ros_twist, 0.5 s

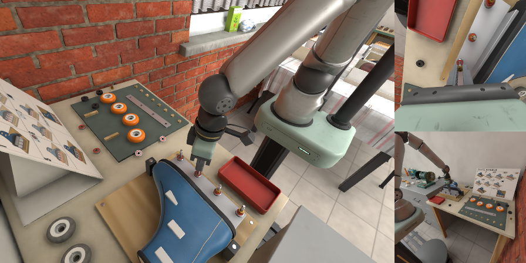R 485 -68 103, 0 0 -100, 87 49 0, 11. Base. Camera 761 102 526, -59 -43 -69, -69 71 14

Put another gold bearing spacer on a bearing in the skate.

twist: {linear: {x: 0.001, y: -0.002, z: -0.005}, angular: {x: -0.02, y: 0.01, z: 0.38}}
gripper: {position: 0.000}
cmd_vel: {linear: {x: 0.000, y: 0.000}, angular: {z: 0.000}}
